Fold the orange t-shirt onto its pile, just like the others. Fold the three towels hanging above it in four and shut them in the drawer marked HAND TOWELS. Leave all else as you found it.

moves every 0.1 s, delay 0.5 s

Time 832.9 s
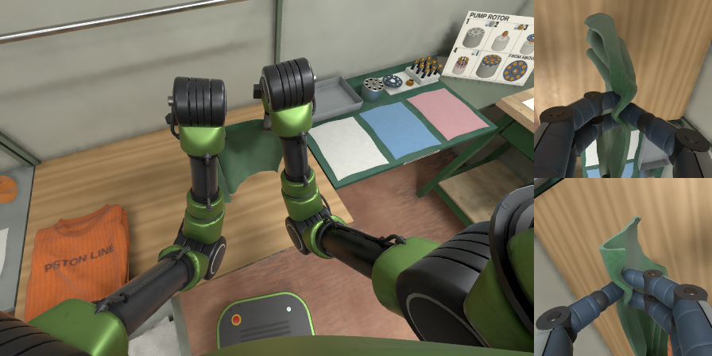C558 R503616360489597523509524403000t500493642i512508644m488508645e529644295 L469616350500597526465476591000t500507642i512492645m488493645e463643280 E490558

L500499498
hold
hold
hold
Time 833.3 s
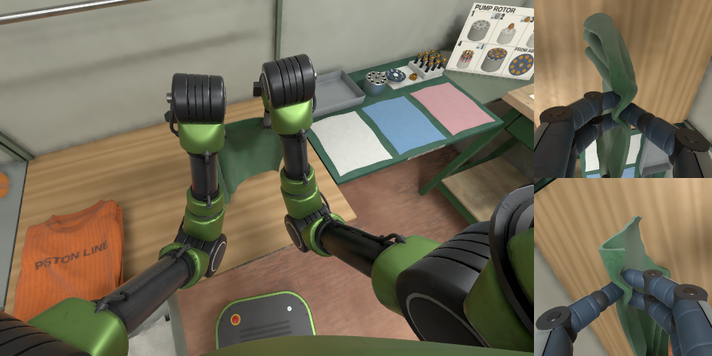C559 R503615360489597523509524403000t500493642i512508644m488508645e528642296 L469615350500597526465476591000t500507642i512492645m488493645e463641282 E490558

hold
hold
hold
hold
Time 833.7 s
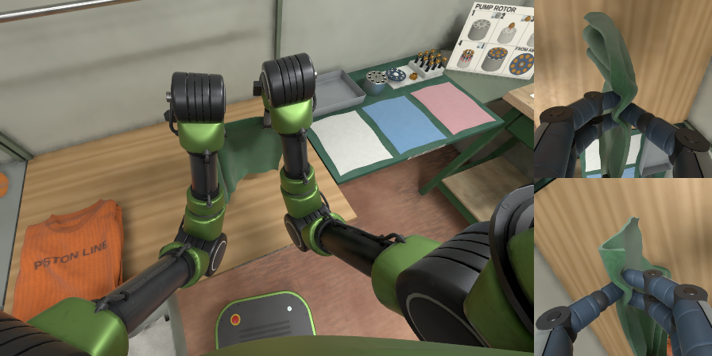C558 R503614360489597523509524403000t500493642i512508644m488508645e528642297 L469614350500597526465476591000t500507642i512492645m488493645e463641282 E490558

hold
hold
hold
hold
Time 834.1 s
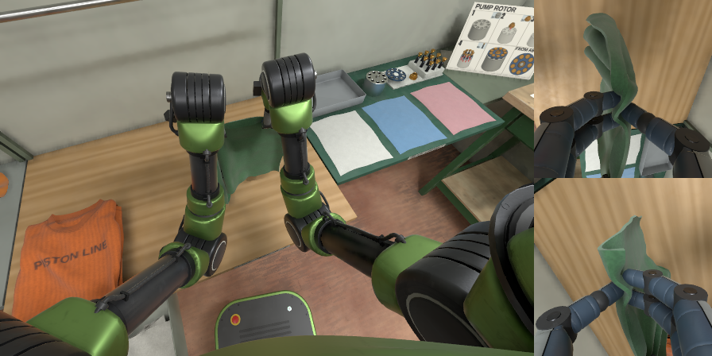C559 R503614360489597523509524403000t500493642i512508644m488508645e528642297 L469614350500597526465476591000t500507642i512492645m488493645e463641282 E490558

hold
hold
hold
hold
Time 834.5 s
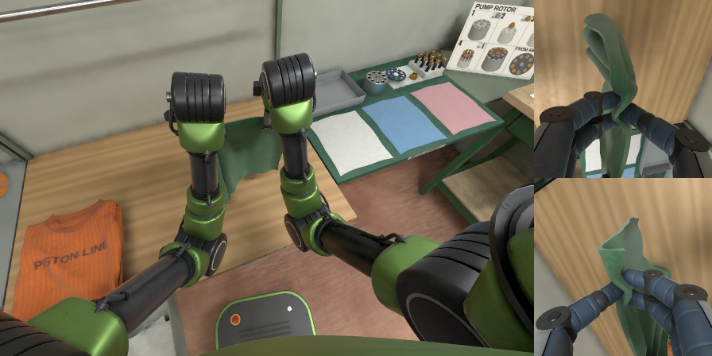C558 R503614360489597523509524403000t500493642i512508644m488508645e528642297 L469614350500597526465476591000t500507642i512492645m488493645e463641282 E490558

hold
hold
hold
hold
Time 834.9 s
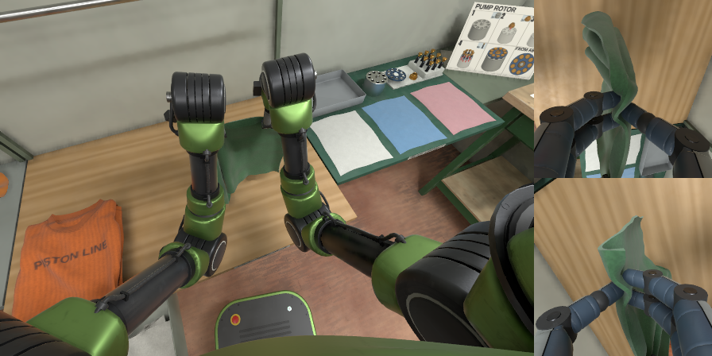C558 R503614360489597523509524403000t500493642i512508644m488508645e528642297 L469614350500597526465476591000t500507642i512492645m488493645e463641282 E490558

hold
hold
hold
hold
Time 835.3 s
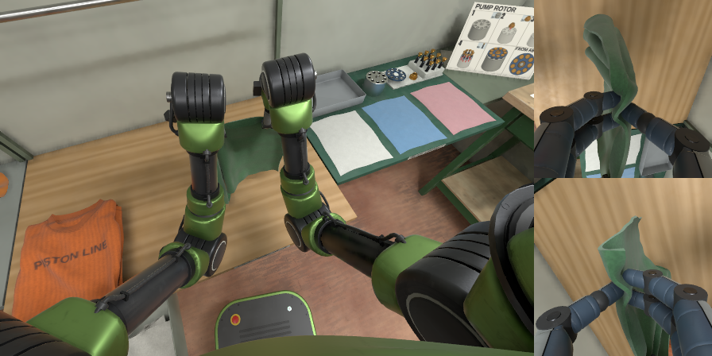C558 R503614360489597523509524403000t500493642i512508644m488508645e528642297 L469614350500597526465476591000t500507642i512492645m488493645e463641282 E490558

hold
hold
hold
hold
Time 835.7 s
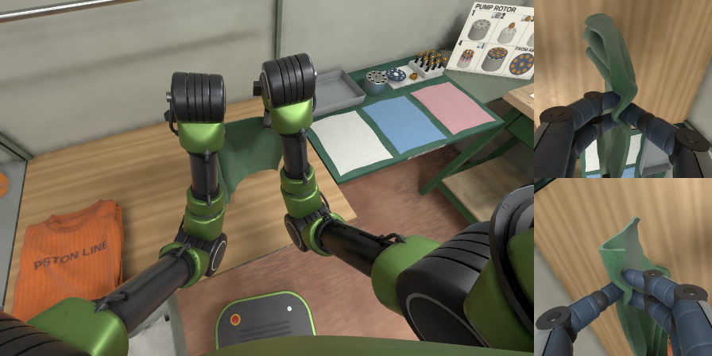C558 R503614360489597523509524403000t500493642i512508644m488508645e528642297 L469614350500597526465476591000t500507642i512492645m488493645e463641282 E490558

hold
hold
hold
hold
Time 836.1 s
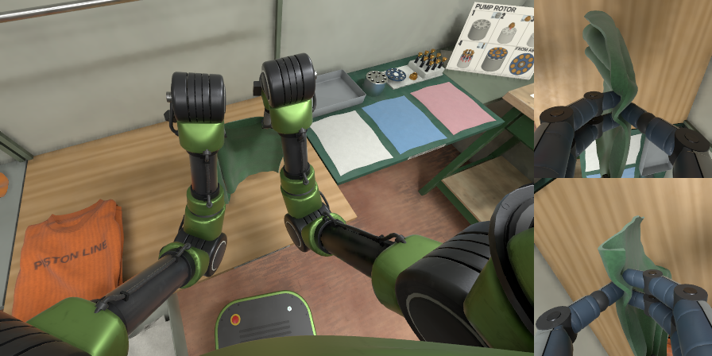C558 R503614360489597523509524403000t500493642i512508644m488508645e528642297 L469614350500597526465476591000t500507642i512492645m488493645e463641282 E490558

hold
hold
hold
hold
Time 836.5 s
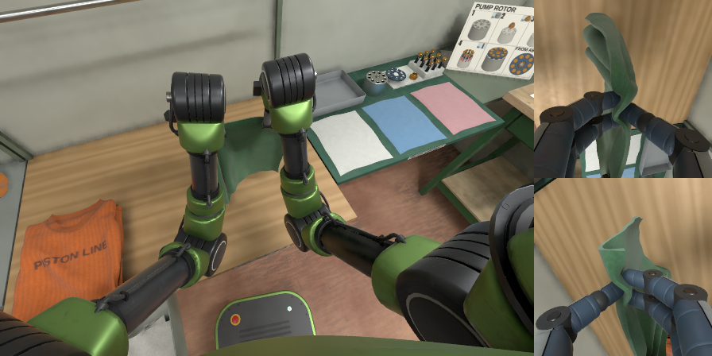C558 R503615360489597523509524403000t500493642i512508644m488508645e528642297 L469614350500597526465476591000t500507642i512492645m488493645e463641282 E490558

hold
hold
R501499500 L501500500
R502499501500501500500 L501500502500501500500
R504499504500502500500 L503499507500502500500
